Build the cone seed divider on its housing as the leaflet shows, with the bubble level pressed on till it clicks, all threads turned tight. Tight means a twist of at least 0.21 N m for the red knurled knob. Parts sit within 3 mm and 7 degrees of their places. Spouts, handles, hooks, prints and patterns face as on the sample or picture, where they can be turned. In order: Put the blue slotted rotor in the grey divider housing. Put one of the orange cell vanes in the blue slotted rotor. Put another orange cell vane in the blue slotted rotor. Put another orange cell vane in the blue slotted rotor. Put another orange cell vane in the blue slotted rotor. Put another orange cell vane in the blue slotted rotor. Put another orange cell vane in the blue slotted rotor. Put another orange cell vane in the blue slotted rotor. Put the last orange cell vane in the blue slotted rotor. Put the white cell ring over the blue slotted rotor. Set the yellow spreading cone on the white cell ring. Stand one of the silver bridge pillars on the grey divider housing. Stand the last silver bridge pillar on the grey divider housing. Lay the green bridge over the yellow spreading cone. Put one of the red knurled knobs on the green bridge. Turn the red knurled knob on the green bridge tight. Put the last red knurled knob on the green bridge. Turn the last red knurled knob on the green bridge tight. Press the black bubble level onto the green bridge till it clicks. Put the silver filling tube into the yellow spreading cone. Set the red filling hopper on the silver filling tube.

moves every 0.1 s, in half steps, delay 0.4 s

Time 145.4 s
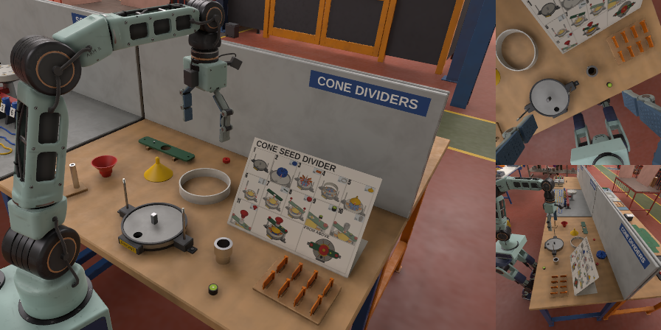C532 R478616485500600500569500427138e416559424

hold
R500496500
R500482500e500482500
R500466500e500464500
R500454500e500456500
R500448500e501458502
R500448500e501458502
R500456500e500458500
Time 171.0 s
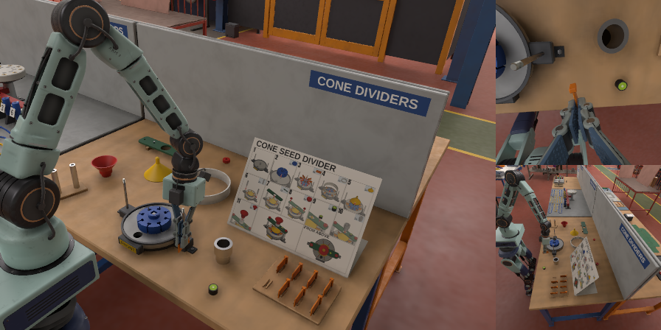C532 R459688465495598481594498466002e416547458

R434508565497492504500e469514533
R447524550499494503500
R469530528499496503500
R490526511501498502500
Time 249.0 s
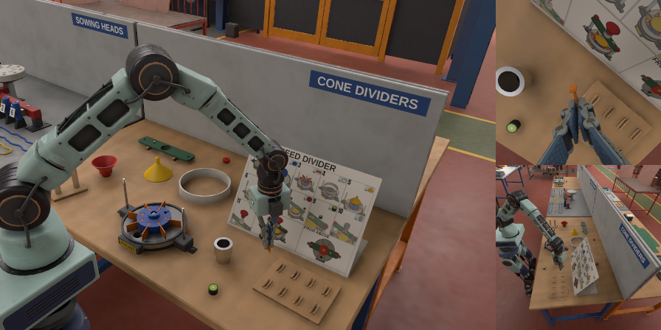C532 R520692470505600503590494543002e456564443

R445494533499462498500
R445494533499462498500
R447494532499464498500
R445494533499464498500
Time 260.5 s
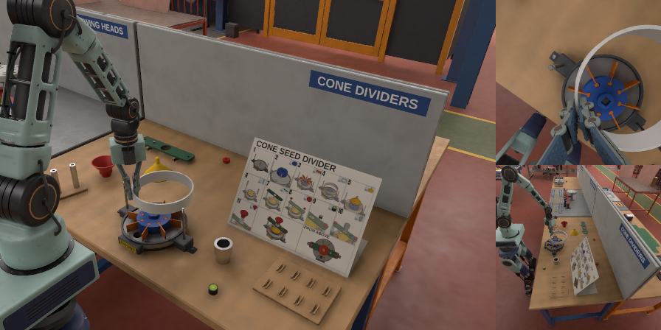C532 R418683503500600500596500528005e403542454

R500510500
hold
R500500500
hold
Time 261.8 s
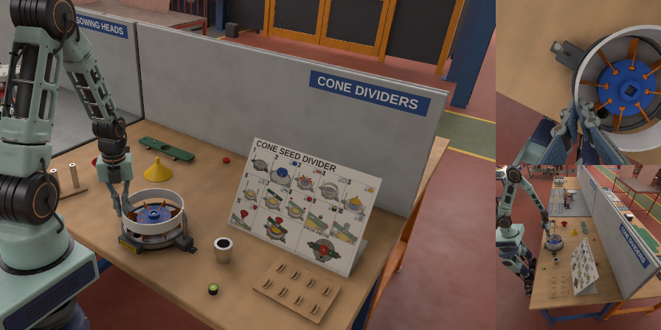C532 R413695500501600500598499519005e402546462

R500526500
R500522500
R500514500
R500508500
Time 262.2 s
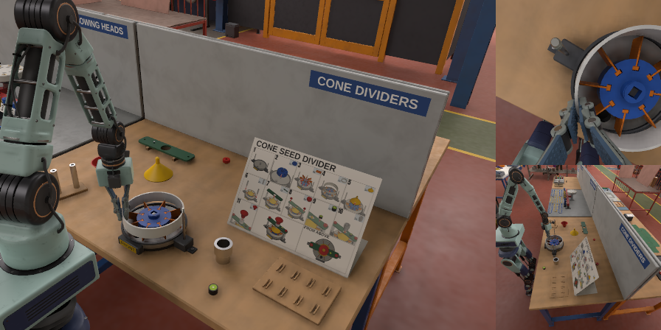C532 R413699500502600501598498519005e402548465

hold
R500502500
hold
R500502500500500500519
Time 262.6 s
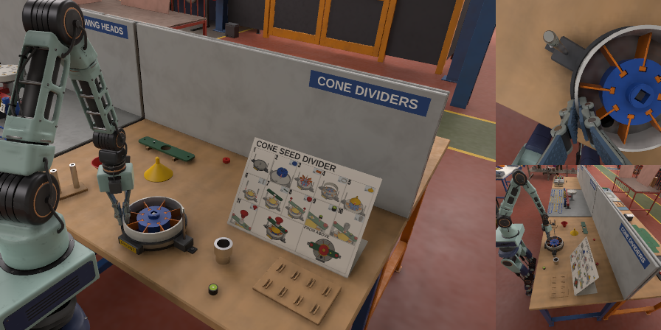C532 R413703500502600501598498519005e403551469

hold
hold
hold
hold
R500500500
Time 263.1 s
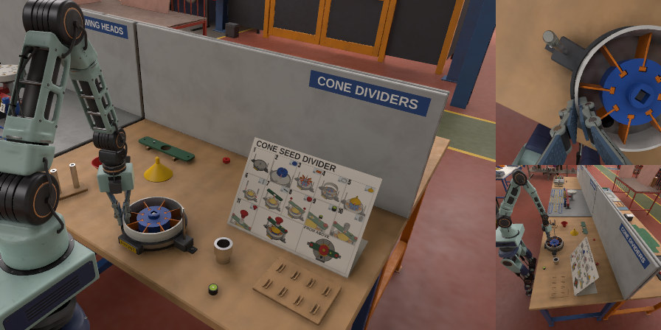C532 R413703500502600501598498519010e403551469

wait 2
R500486500
R500472500
R500454500
R500440500
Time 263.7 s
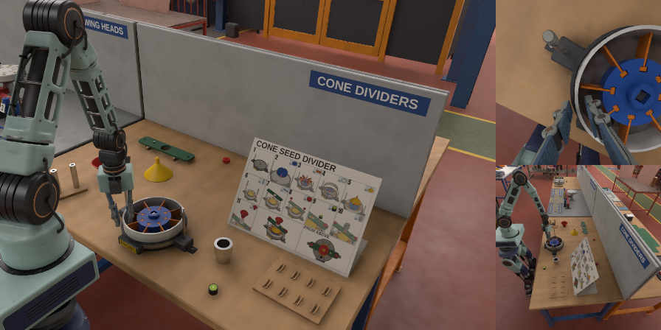C532 R413703500502600501598498519025e403551470

R500420504
R501406511498502501517
R503400530
R507406552500504500500
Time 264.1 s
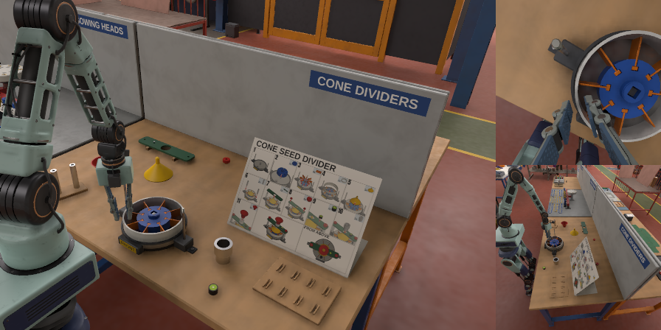C532 R413696500502600501598498519025e402547464

R511432577500506500500
R512456599498508501500
R513486609498510501500
R513506614500510500500
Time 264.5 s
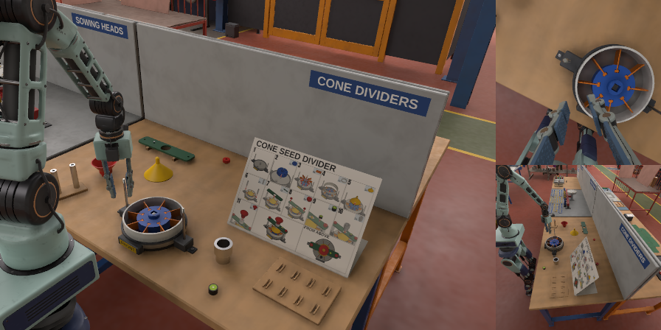C532 R414676504502600501598498518041e399540449

R512518612501510502500
R513522614503510501500
R513524614503510501500
R512522612502510499500
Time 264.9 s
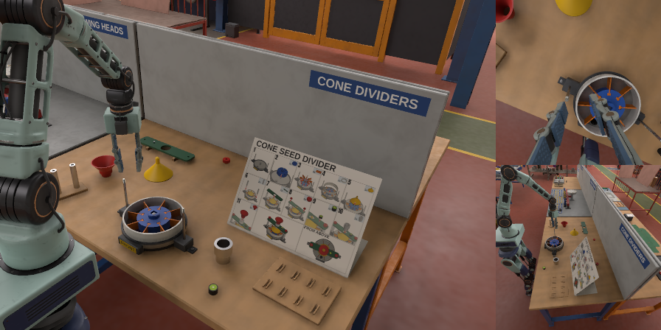C532 R416668525502600500599498511042e400542455

R512522612502510499500
R513522609503508501500e503582576
R514524611503508501500
R513526609503510501500
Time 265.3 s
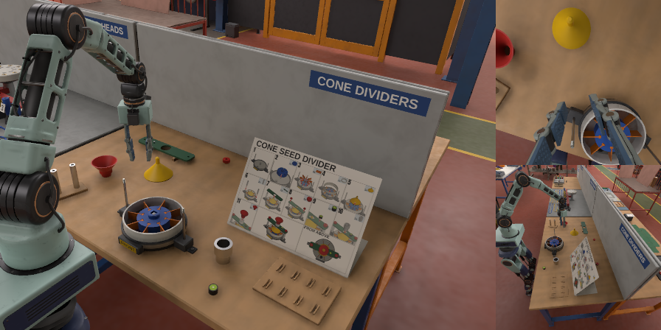C532 R419673552501600499600499503042e403558479

R511538597503508501500
R511546577502506499500
R507544548504504498500
R504536522
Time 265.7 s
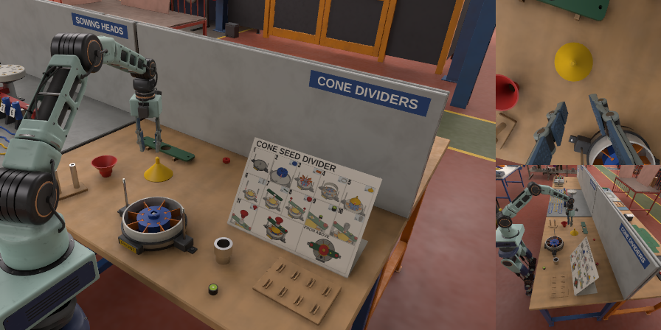C532 R421677573500600499600500497042e404573491

R503516507
R501504502
hold
hold
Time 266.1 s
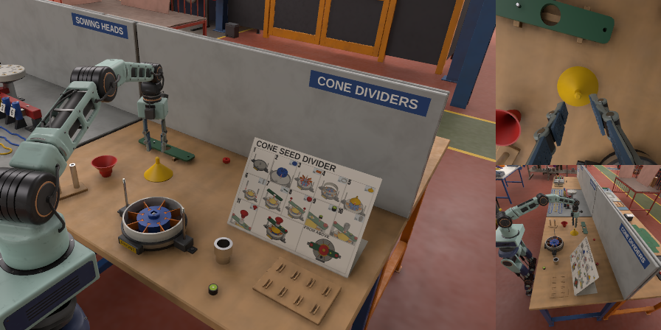C532 R423686587500600499600500493042e406596503

R500514500
R499528498501502502500
R499544498
R499552498
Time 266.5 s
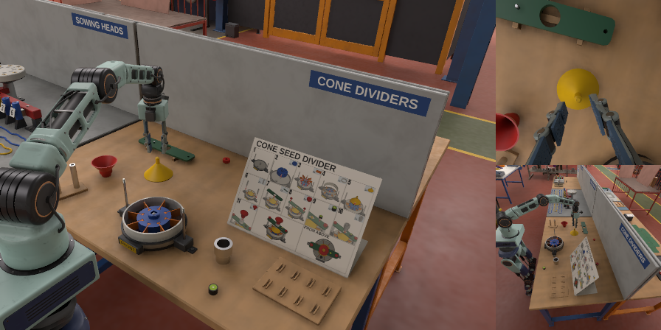C532 R423687587500600500600500493042e406597503

R498544501
R500526500
R500510500
hold
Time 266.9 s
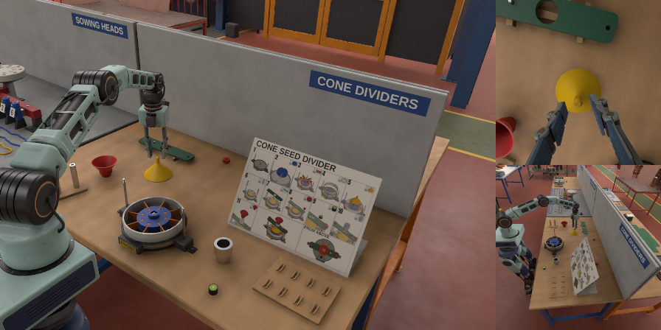C532 R423696587499600500600501492042e407600504

R500500500500500500465
R500500500
hold
hold
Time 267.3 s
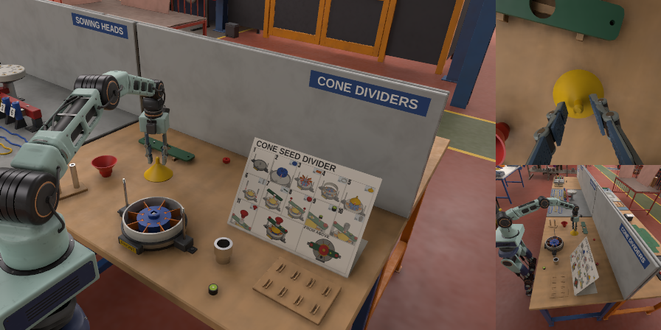C532 R423699587499600500600501492042e407602504

hold
hold
hold
hold
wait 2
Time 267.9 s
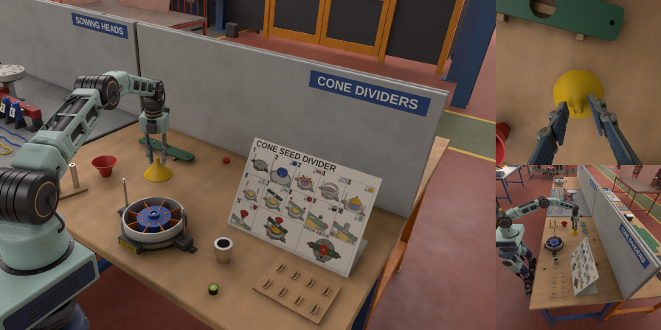C532 R423699587499600500600501492032e407602504

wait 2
R500486500
R501470497
R502444486
R504426467500502500500
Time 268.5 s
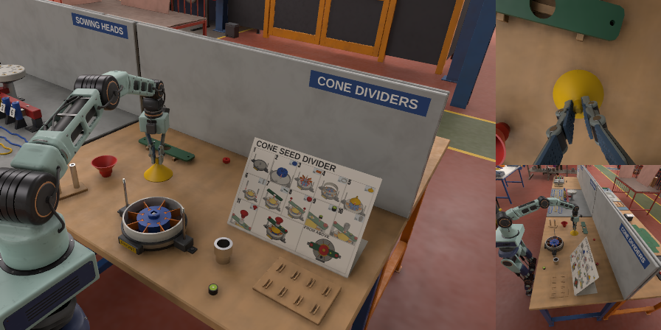C532 R423699587499600500600501492015e407602504

R511426439500506500500
R515442413500508500500
R517460396498510501500
R515472393498510501500
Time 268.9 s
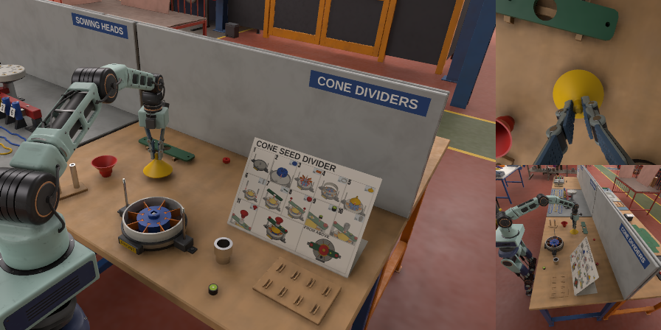C532 R423691585499600501600501492015e407597503

R516482390496510500500
R517482388496510500500
R518480389498510501500
R518480389498510501500
